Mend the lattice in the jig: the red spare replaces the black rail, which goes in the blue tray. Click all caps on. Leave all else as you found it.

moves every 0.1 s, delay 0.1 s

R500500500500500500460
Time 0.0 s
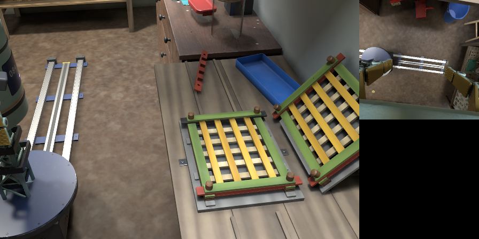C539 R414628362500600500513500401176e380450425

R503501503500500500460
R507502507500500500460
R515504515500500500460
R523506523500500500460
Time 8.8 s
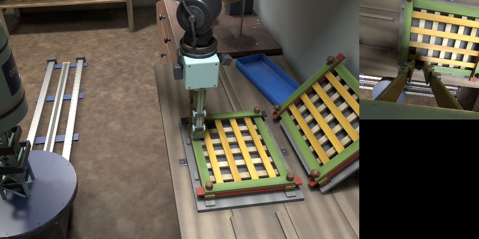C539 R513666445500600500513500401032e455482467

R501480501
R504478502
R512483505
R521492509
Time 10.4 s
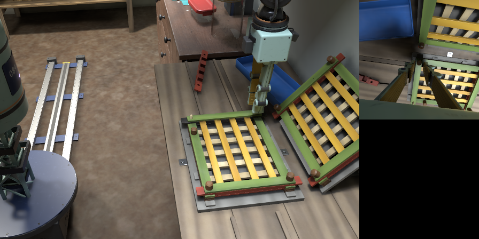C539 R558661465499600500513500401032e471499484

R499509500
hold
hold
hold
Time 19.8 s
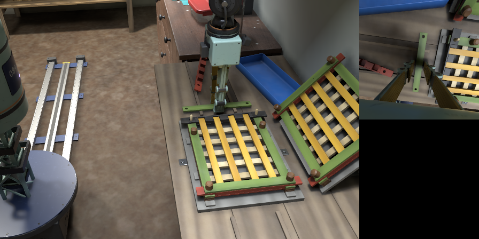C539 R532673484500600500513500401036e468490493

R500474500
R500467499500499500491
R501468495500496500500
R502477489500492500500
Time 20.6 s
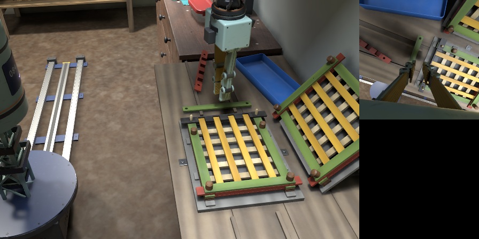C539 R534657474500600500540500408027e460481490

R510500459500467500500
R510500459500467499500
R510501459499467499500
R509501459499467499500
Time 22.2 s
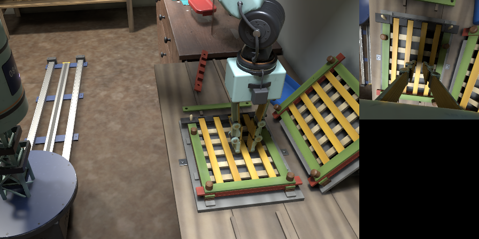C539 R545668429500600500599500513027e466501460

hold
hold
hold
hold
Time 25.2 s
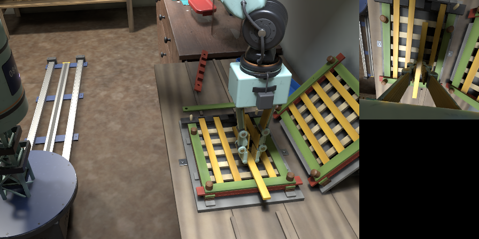C539 R546665417501600492599500513017e465502457

hold
hold
R500495501
R501490502502500500494
R505489507503500500500
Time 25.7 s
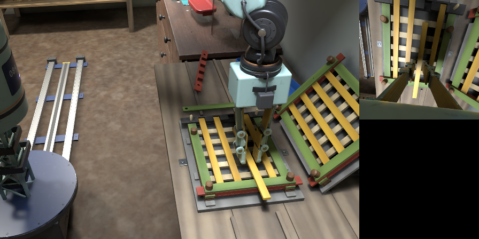C539 R546665417501600492599500513027e464501458

R509493513503500500500
R516497522503500501500
R519499527504500501500
R518503525
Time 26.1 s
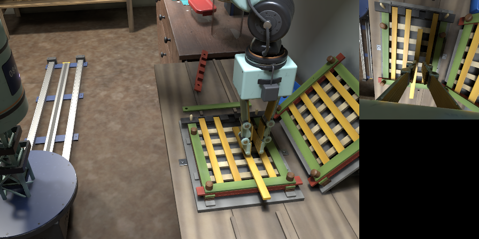C539 R550661422501600496599500513021e465501460

R512505519503499500500
R507510510
R502515503
R500514500
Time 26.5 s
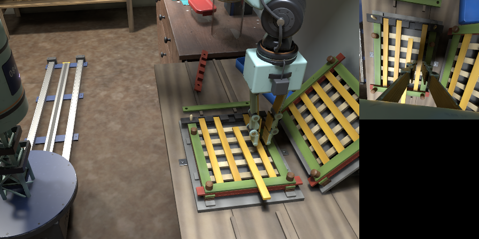C539 R556663430499600499599501514021e469506463

R499509500
R499504500
R499502500
hold
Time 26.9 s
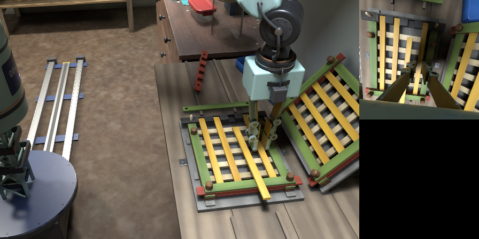C539 R556667430500600500599500514021e470508462

R500502500
hold
R500502500500500500479
hold
hold
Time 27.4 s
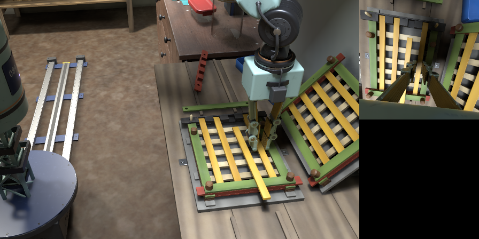C539 R556667430500600500599500514021e470508462

hold
hold
hold
R500497499503500501500
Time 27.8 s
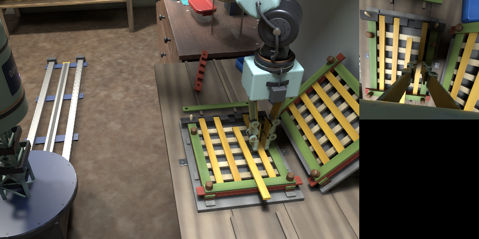C539 R556667430500600500599500514016e470508462

R500492499506500501500
R500492502506500501500
R500495507
R499498514
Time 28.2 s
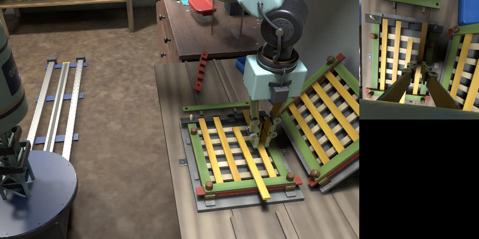C539 R556665431499600506599500514016e469508460

R498498518
R498495515498500500500
R498493509496500500500
R499491503495500499500
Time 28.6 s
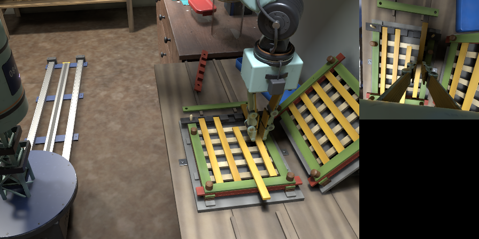C539 R555664437500600504599500513016e469505464

R501491496494500499500
R502495484495500500500
R503499474
R503502469498500500500
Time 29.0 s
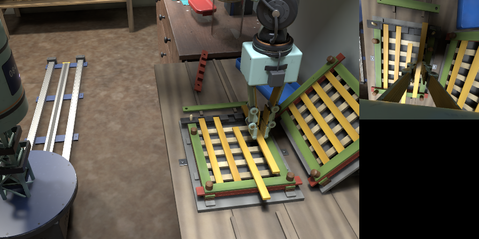C539 R555661433501600497599500514016e468501467

R503504471
R503505476497500499500
R503507481496500499500
R502507486495500499500
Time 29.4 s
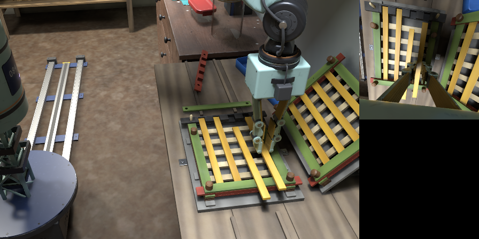C539 R557663422500600495599500513016e468506460

R501506490
hold
R500501499499500500510
hold
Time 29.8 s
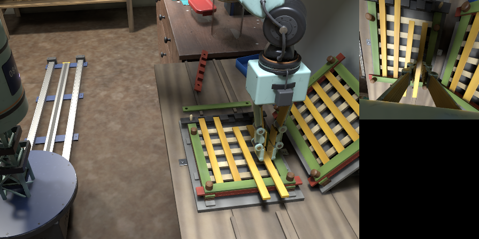C539 R557664418501600492599500513016e469508460

hold
hold
hold
hold
R499495500501500500500
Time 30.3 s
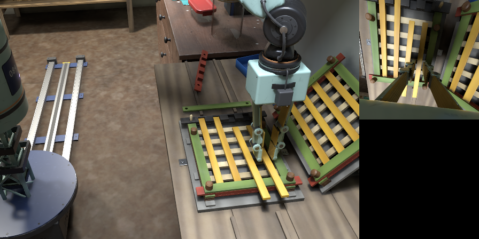C539 R557664418501600491599500513027e469508460

R497490501502500500500
R490490504503500500500
R481495508503500500500
R468498512503500500500
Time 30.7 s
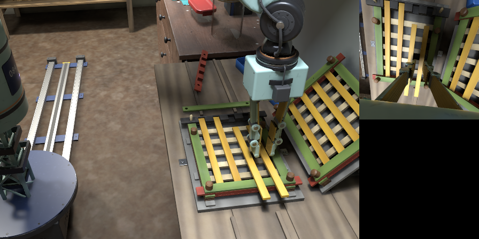C539 R554662420501600494599500513027e467505459

R458498516504500501500
R458499516504501501500
R466501513504500502500
R478507508503500502500
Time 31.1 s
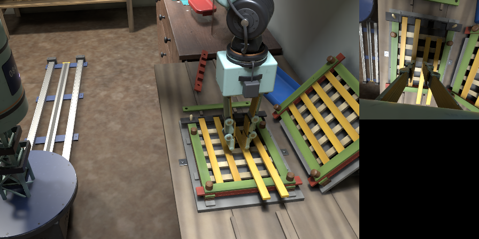C539 R538661426502600498599498513027e461494460

R489514504
R496517502
R499514501
R500508500
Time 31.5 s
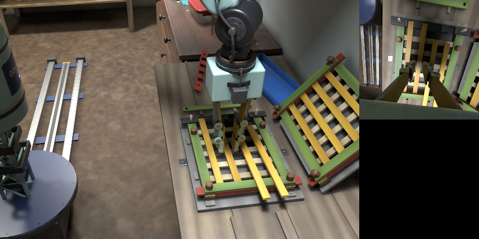C539 R534666427501600500599499513027e460493459

hold
hold
hold
R500500500500500500473
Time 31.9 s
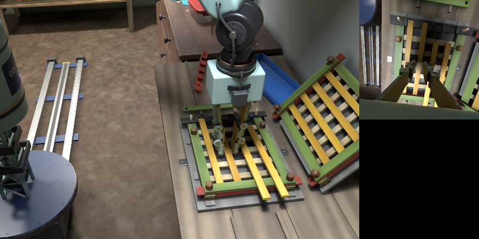C539 R534668427500600500599500513027e461495458

hold
hold
hold
hold
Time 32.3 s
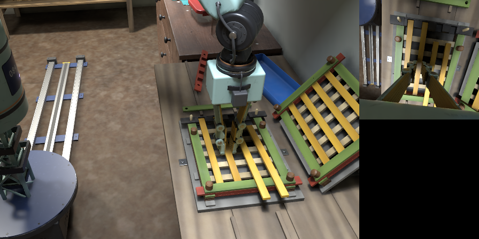C539 R534668427500600500599500513017e461495458

hold
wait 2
R500496499503500500500
R500492499505500501500
R500492502506500501500
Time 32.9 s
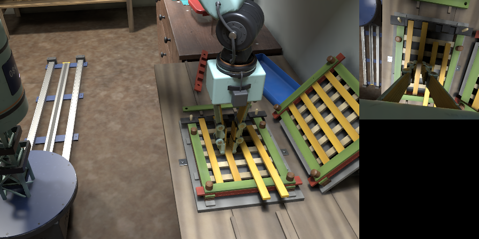C539 R533667427500600502599500513016e461495458

R500496507
R498499513
R497499517
R498496515498500499500
